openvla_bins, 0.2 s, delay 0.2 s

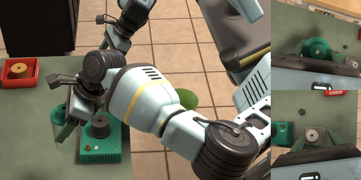R -110 -91 1398, -53 73 43, -31 -63 71, 79. L -175 85 999, -53 65 54, -6 -67 74, 68. Base. Camera 1786, 0 -74 -67

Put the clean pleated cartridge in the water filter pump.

131 137 130 128 126 126 183 128 128 128 128 128 128 145 128 128 128
